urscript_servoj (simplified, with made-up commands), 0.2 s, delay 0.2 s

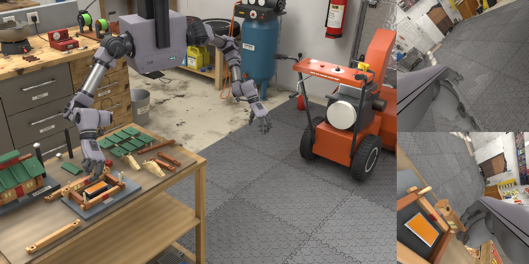R joints 10 42 105 26 -73 -17, 527 -527 879, 9 -47 -88, 96 28 -5, 12, tips 14 35 124, 22 62 125, 5 62 125, -12 42 56, -28 40 51. L joints -48 57 117 8 -30 50, 303 443 708, 0 0 -100, -100 0 0, 96, tips 15 12 123, 26 -105 124, 5 -106 125, -16 -106 122, -40 -102 103. Torso joints 374. Base. Camera 1783 -789 1755, -75 44 -49, 51 86 -1
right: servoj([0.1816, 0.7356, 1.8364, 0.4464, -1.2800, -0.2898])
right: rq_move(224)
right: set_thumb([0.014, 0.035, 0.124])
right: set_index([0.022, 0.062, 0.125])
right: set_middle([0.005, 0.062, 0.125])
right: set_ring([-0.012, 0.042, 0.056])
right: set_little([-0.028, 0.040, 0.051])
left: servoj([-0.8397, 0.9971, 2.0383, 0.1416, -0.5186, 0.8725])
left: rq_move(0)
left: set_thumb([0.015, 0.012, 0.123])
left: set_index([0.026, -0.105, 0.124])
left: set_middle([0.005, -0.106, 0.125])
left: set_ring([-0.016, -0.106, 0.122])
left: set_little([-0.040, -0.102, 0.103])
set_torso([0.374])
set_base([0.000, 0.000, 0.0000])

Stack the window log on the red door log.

right: servoj([0.2266, 0.5467, 1.8714, 0.2892, -1.3694, -0.3341])
right: rq_move(255)
right: set_thumb([0.021, 0.071, 0.105])
right: set_index([0.020, 0.041, 0.117])
right: set_middle([0.005, 0.043, 0.116])
right: set_ring([-0.012, 0.043, 0.056])
right: set_little([-0.027, 0.040, 0.051])
left: servoj([-0.8394, 0.9953, 2.0385, 0.1430, -0.5180, 0.8703])
set_base([0.000, 0.000, 0.0002])
